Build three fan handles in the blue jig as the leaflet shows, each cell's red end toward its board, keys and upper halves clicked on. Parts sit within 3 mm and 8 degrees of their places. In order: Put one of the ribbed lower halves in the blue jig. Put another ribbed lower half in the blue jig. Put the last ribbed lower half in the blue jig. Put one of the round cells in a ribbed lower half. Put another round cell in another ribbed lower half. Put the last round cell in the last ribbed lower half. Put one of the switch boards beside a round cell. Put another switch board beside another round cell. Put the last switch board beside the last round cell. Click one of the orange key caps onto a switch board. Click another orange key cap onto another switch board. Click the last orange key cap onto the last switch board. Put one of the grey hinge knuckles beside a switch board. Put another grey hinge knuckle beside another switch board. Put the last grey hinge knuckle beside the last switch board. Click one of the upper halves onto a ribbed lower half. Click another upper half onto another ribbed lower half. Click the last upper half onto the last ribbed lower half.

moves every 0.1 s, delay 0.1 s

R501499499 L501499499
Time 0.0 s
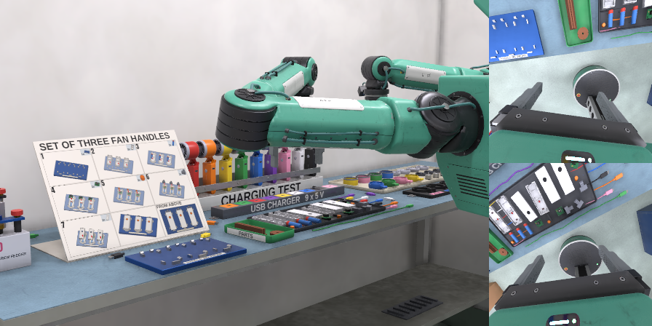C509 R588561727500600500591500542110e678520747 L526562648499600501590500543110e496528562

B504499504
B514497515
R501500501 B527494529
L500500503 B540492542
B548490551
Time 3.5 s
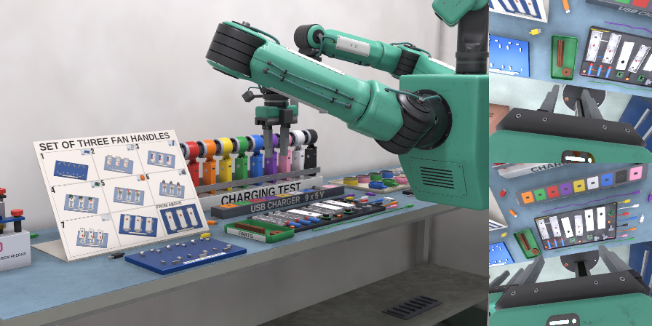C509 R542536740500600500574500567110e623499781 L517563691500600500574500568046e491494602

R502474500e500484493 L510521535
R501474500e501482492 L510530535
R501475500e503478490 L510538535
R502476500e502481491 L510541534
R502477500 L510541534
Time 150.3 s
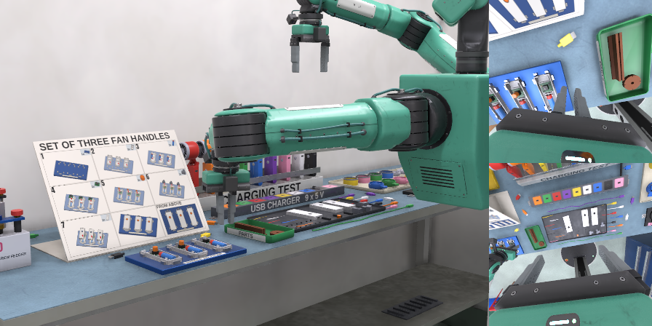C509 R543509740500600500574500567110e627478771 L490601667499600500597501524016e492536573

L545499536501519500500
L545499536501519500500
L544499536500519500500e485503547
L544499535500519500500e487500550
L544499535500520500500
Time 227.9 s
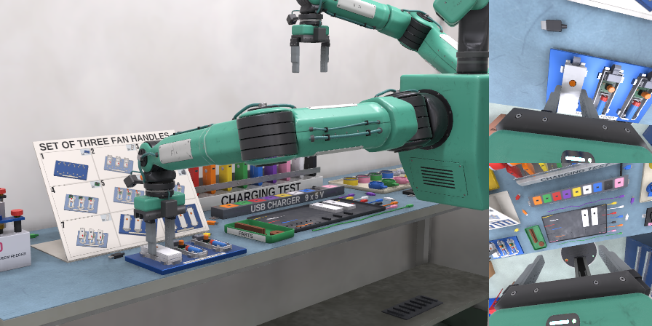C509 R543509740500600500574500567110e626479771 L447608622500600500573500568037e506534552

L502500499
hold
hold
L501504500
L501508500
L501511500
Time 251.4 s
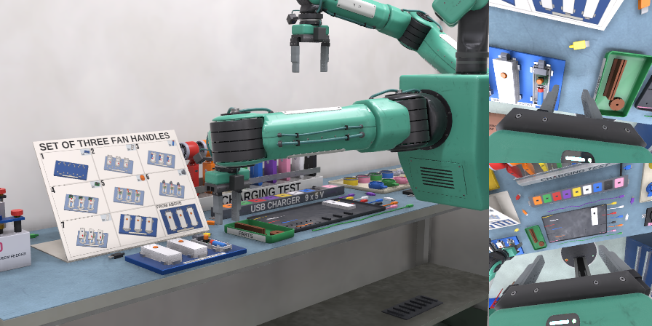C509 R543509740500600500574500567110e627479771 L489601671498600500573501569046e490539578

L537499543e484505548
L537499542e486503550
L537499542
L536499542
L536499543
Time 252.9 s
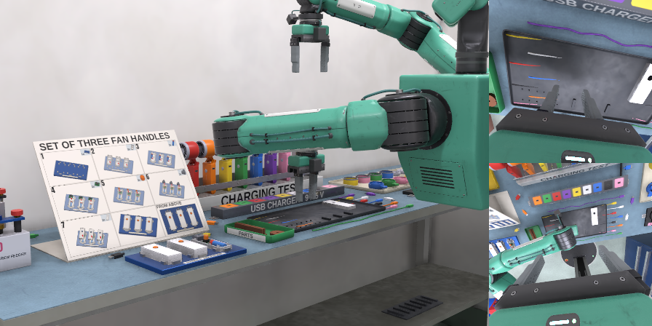C509 R543509740500600500574500567110e627478771 L543601739499600500573501568046e494546664

L536499542e529500545
L535499542e532499544
L534502539
L531506535
L525509529
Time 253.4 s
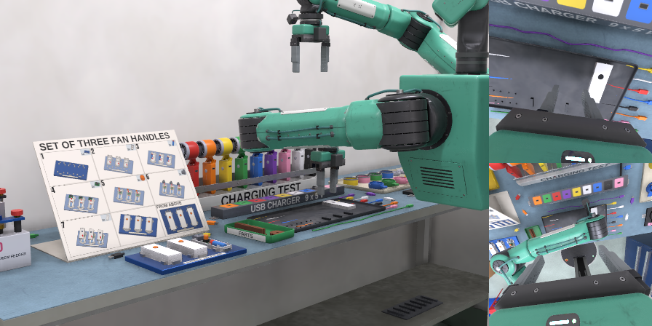C509 R543509740500600500574500567110e627478771 L563602763499600500573501568046e511547687

L519511522
L512510514
L507508508
L503504503
L501502500
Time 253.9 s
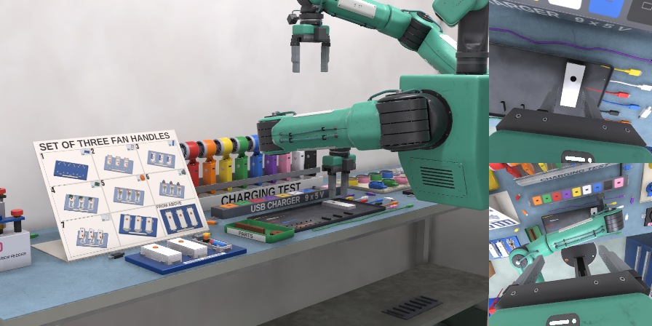C509 R543509740500600500574500567110e627478771 L569607771499600500573501568046e518549693

hold
hold
hold
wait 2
L499499498
hold
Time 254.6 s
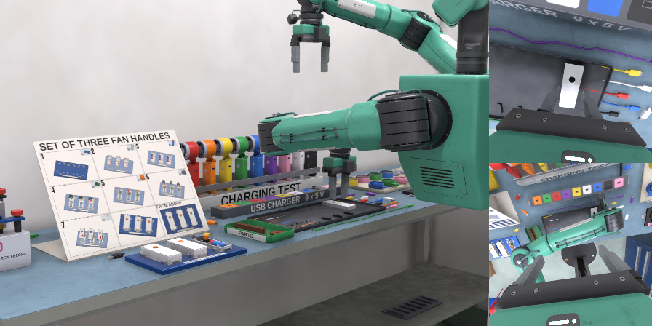C509 R543509740500600500574500567110e627478771 L568607770499600500573501568046e518550693

hold
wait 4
L501503499
L502506499500500499500
L501508499
L500507499
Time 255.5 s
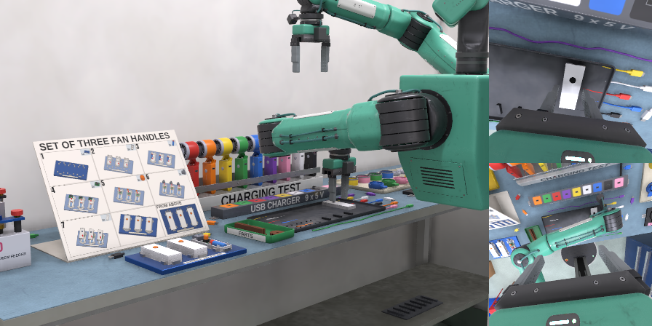C509 R543509740500600500574500567110e627478771 L569609770500600500573500568046e518551692

L500507499
L501506499
L501504499e501499501
L501502499
hold
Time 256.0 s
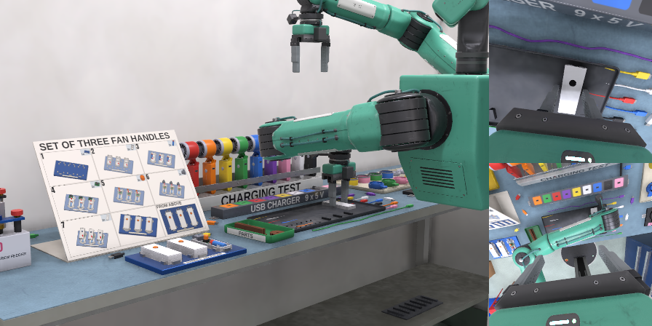C509 R543509740500600500574500567110e627478771 L568612770500600500573500568046e518552692

hold
L500499499
hold
L500499499500500500460
L501499499500500500460
L501499499500500500462
hold
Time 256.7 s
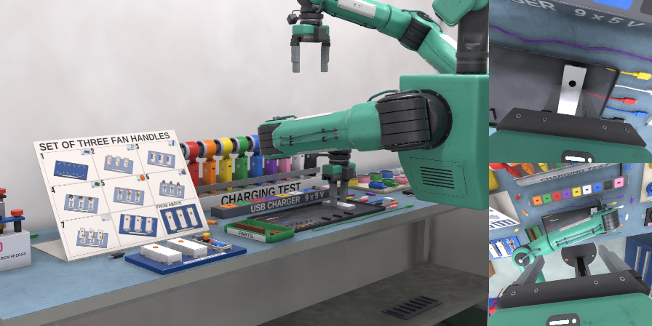C509 R543509740500600500574500567110e627478771 L569613770500600500573500568037e518552692

L500499499
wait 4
L500495499
L500491499
L500484499
L500480498
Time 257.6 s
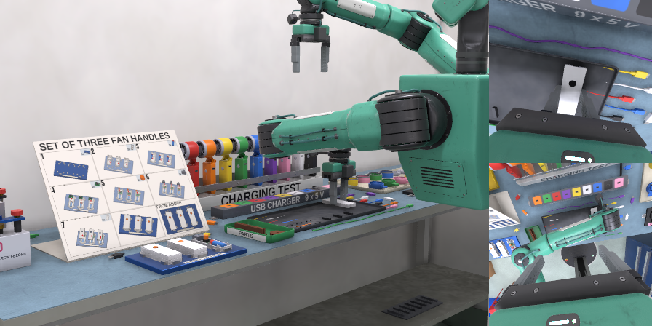C509 R543509740500600500574500567110e627478771 L568609770500600500573500568037e518550692

L496478494
L491479487
L483483478
L476489469
L470495461e467497465
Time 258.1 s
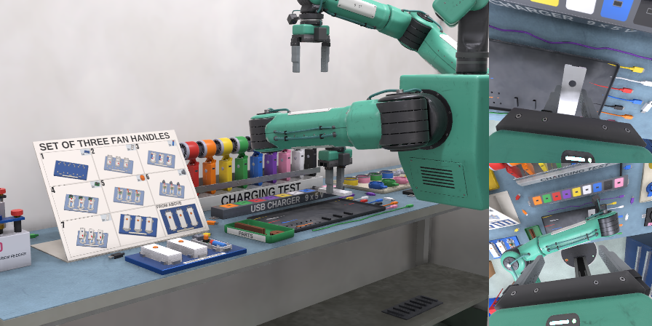C509 R543509740500600500574500567110e627478771 L562600762500600501573500568037e509547685

L467498456
L465499454
L465500453
L464500454
L465499454e476497451
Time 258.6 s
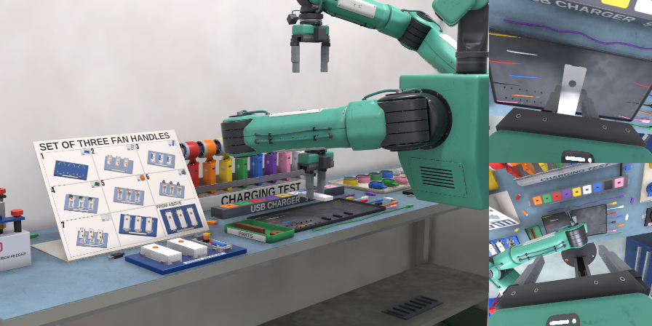C509 R543509740500600500574500567110e627478771 L542600735500600501573500568037e492546660

L465499454e478495448
L465499455e481495446
L465499455
L465499455
L465500454
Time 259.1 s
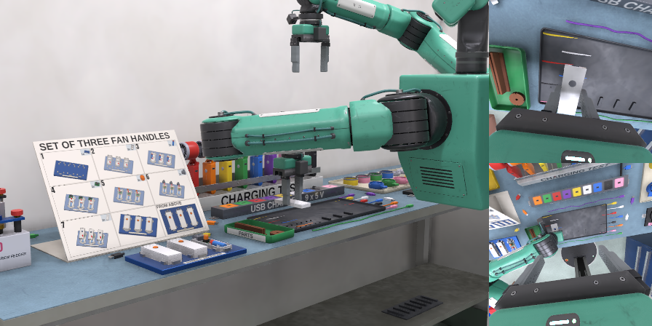C509 R543509740500600500574500567110e627478771 L523600710500600501573500568037e483544630

L465499455
L466499455
L466499455e503493445
L465499455e506491444
L465499455
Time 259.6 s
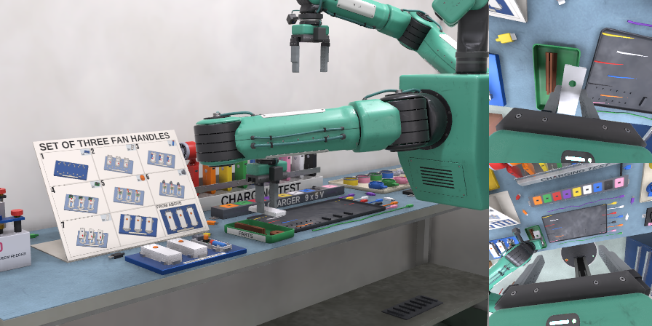C509 R543509740500600500574500567110e627478771 L504600686499600501573500568037e484541598

L465499455
L465499455
L465499456
L466499456
L468499459
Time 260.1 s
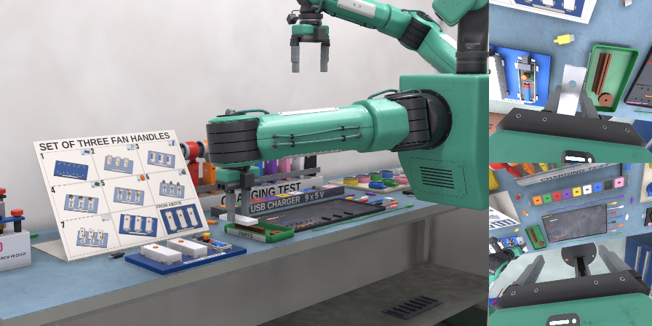C509 R543509740500600500574500567110e627478771 L487600664499600500573500568037e493538571

L471500462
L476503469
L482506476
L489507485
L494505491
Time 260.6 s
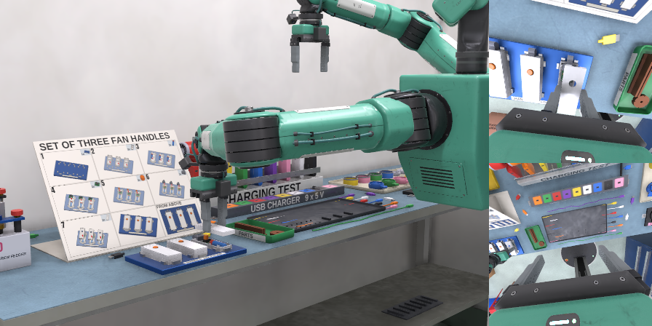C509 R543509740500600500574500567110e627479771 L475603648499600500573500568037e500536560

L498503496
L500501498
hold
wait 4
L502498501
L503498502
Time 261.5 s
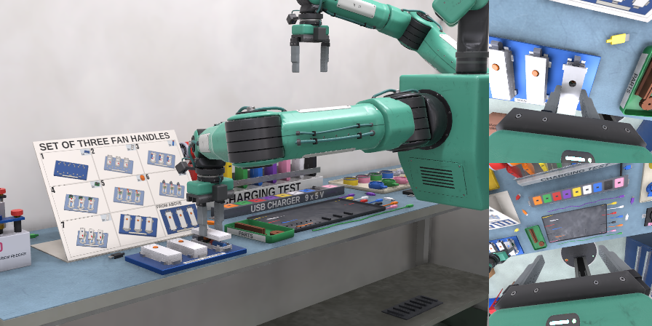C509 R543509740500600500574500567110e627478771 L474604647499600500573501568037e501536559

hold
L501499500
hold
hold
hold
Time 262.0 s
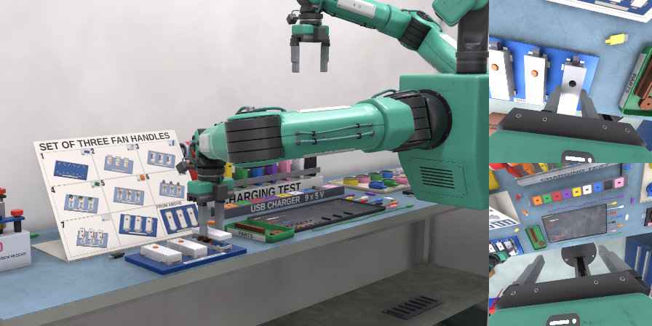C509 R543509740500600500574500567110e627478771 L475604648499600500573501568037e501536559

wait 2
L501501501
L501504501
L501504501
L501503500
hold
L502501500
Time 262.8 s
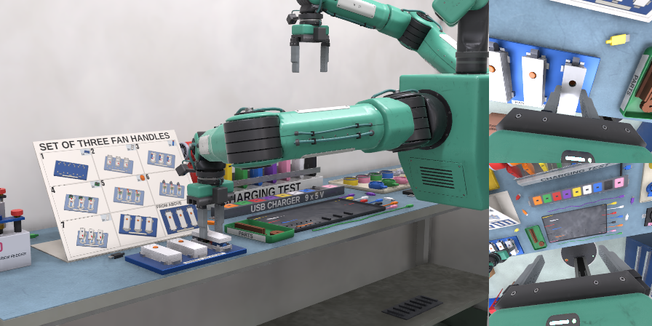C509 R543509740500600500574500567110e627478771 L475606648499600500573501568037e500537560

L502501500
L502500499
L502500499
L502500500
L501500500
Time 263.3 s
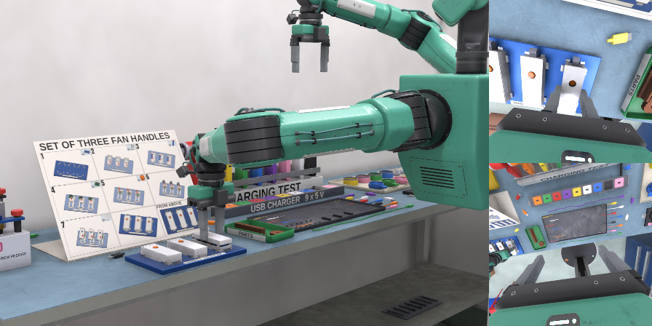C509 R543509740500600500574500567110e627478771 L475607648499600500573501568037e500537560

L500500499
L500500499
L501500500500499500500
L501501500
L501502500
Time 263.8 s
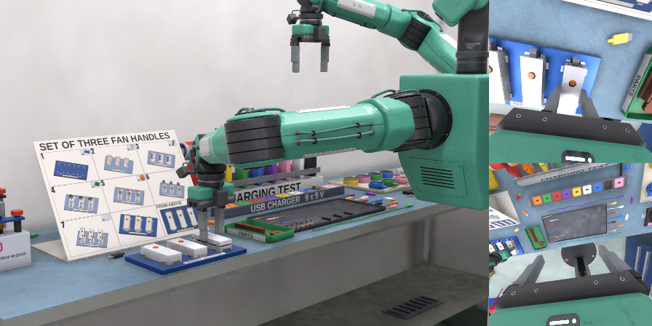C509 R543509740500600500574500567110e627478771 L475607648499600500573501568037e500537559

hold
hold
L502500499
L502498499
L501497499
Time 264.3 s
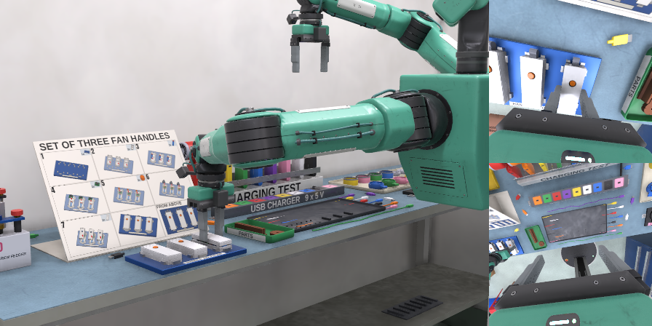C509 R543509740500600500574500567110e627479771 L475607648499600501573501568037e500537559

L501495500
L501494500
L502495500
hold
hold
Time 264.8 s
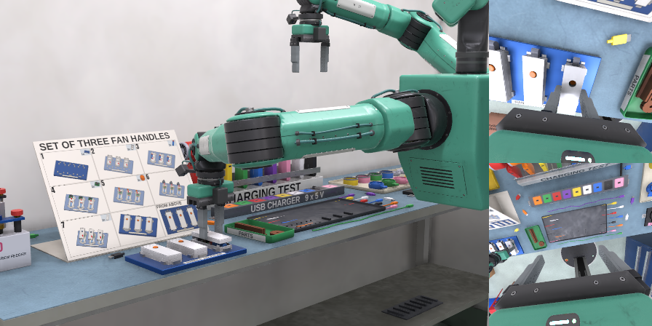C509 R543509740500600500574500567110e627478771 L475605648499600500573501568037e500537559

hold
L501499500
L500499501
hold
L501500500
hold
L501501500
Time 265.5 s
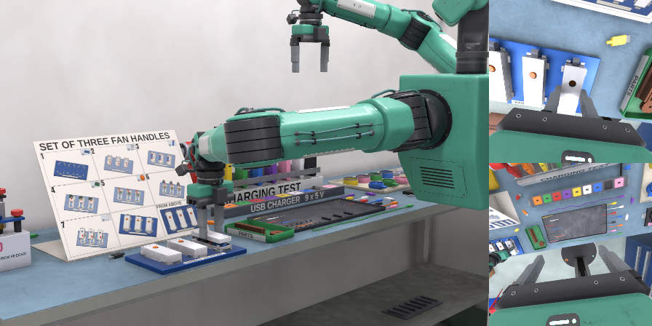C509 R543509740500600500574500567110e627478771 L474606648499600500573501568037e500537560

L502501500
L502501499
L502500499
L502500500
L501500500
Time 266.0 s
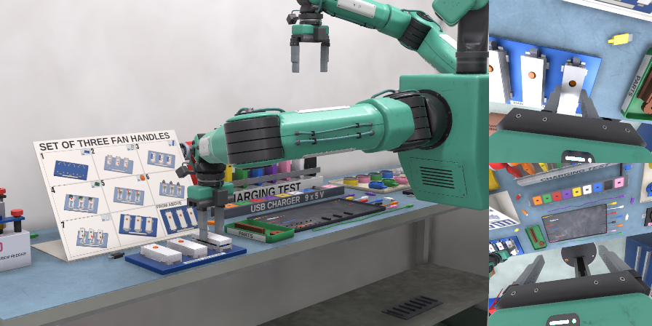C509 R543509740500600500574500567110e627478771 L475607648499600500573500568037e500537560

L500500499
hold
L502499500
L502500501
L501501501
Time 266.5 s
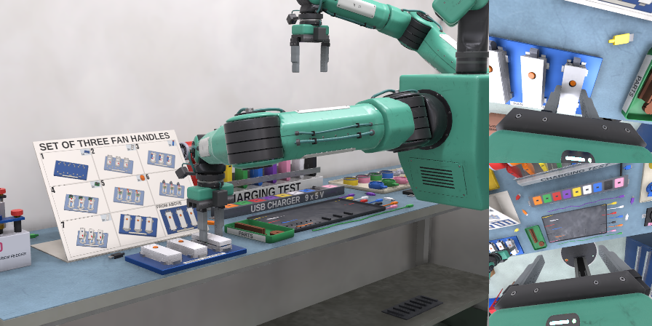C509 R543509740500600500574500567110e627478771 L475607648499600500573500568037e500537560

L501501500
hold
hold
L501503500
L501507499
L501510499
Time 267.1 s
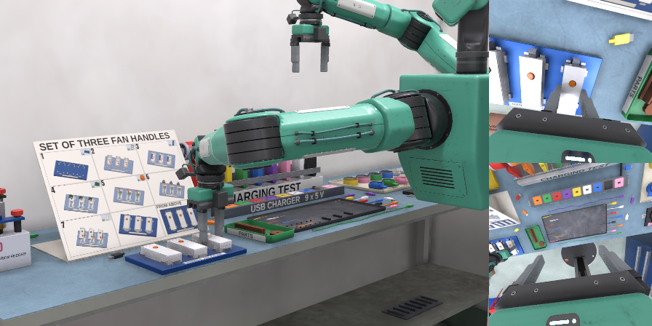C509 R543509740500600500574500567110e627478771 L475608648499600500573501568037e500537560

L501513499
L501516499
L501518499
L501518500
hold
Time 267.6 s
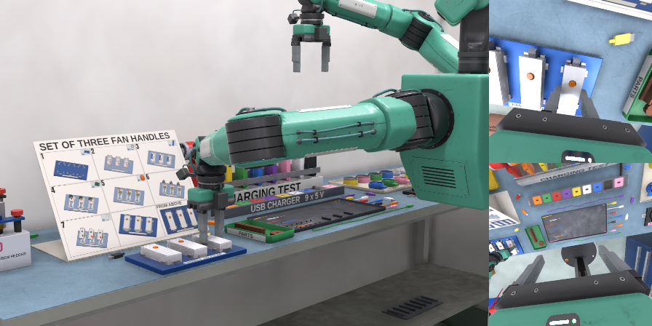C509 R544509740500600500574500567110e626479771 L475608648498600500573501568037e500537560

L501513499
L501508499
L501503499
L502499499
L502498499
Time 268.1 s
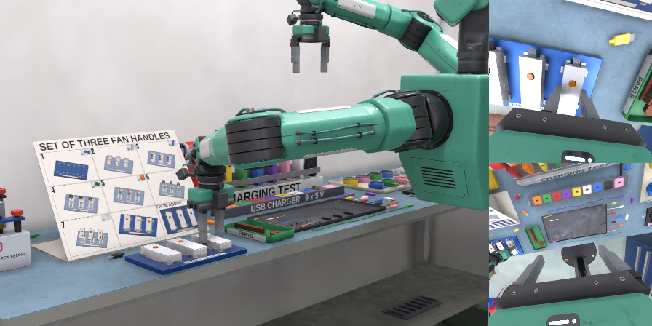C509 R543509740500600500574500567110e626479771 L474608648499600501573501568037e500537560

hold
hold
hold
L501499500500500500510
L501499500500500500509
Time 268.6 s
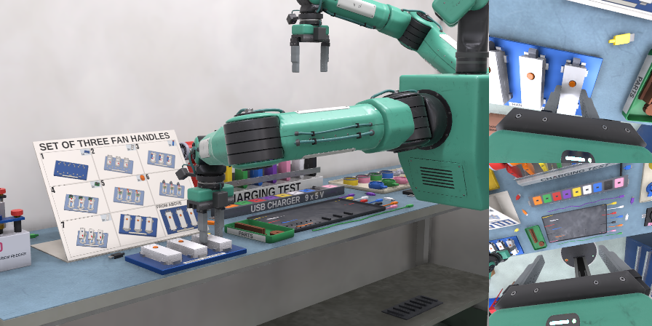C509 R543509740500600500574500567110e627478771 L475608648499600500573501568037e500537560

hold
hold
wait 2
L501494500
L501488500
L502480499
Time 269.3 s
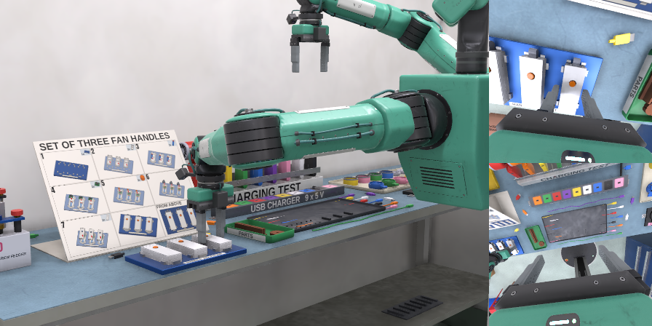C509 R543509740500600500574500567110e627478771 L474606648499600500573501568046e500537559

L503473498500500500534
L506468495
L508467492500500501500
L509471491
L509476492
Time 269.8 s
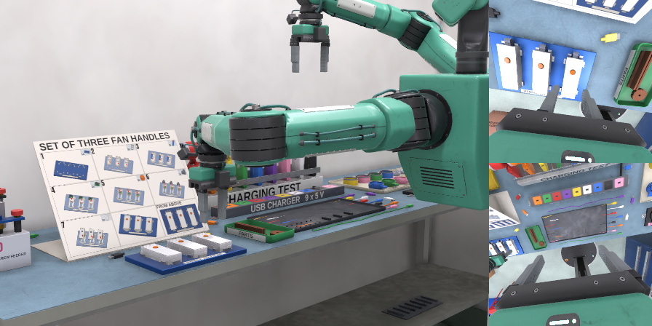C509 R543509740500600500574500567110e627478771 L477592645498600500573501568046e504534555

L507485494
L504492497
L502496499
hold
hold
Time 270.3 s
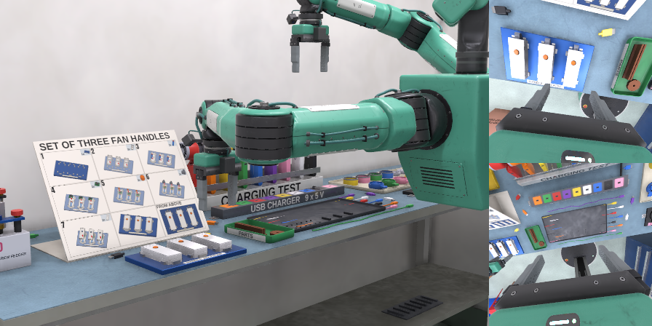C509 R543509740500600500574500567110e627479771 L479586643498600500573501568080e505534554

hold
hold
hold
hold
hold
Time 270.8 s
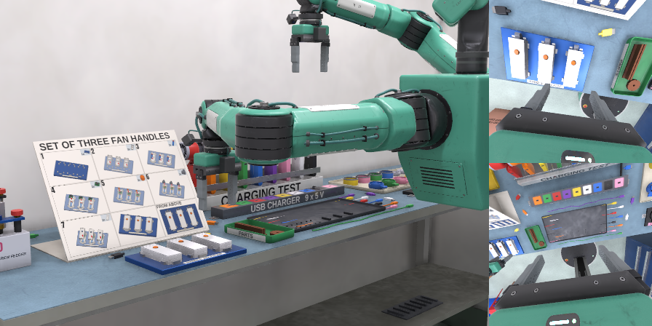C509 R543509740500600500574500567110e627478771 L479586643498600500573501568080e505534554

hold
hold
hold
hold
hold
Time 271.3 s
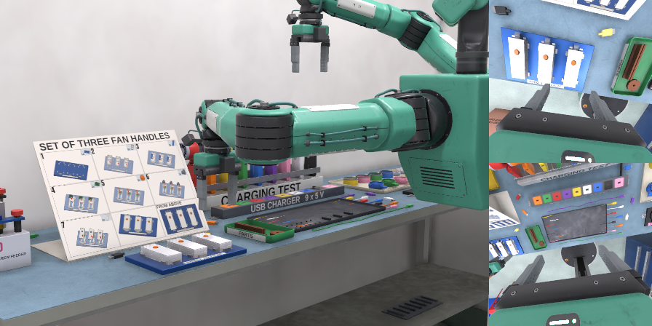C509 R543509740500600500574500567110e627478771 L479586643498600500573501568080e505534554

done
